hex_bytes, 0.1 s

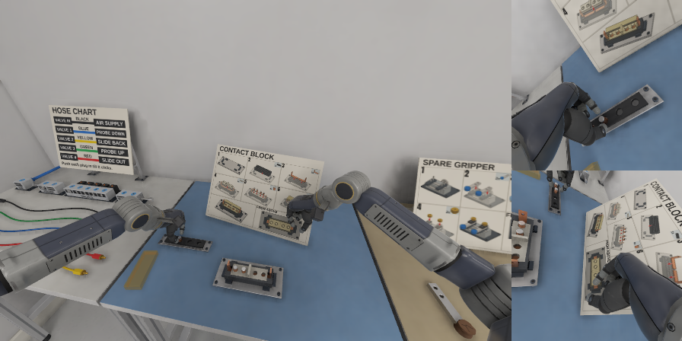R 135 476 439, 0 100 0, -73 0 69, 8, tips 15 30 125, 15 63 126, 7 44 74, -10 40 66, -21 39 59. L -269 540 458, 0 100 0, -17 0 -98, 12, tips 15 -27 124, 15 -65 126, 7 -44 74, -10 -40 66, -21 -39 59. Base. Camera 578, 0 52 86, 100 0 0

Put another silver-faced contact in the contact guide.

800800800800800800EAA800800800800800800800800800800800800800800800800805816800800800EEC8017F3800801811800800800800800800800800800800800800800
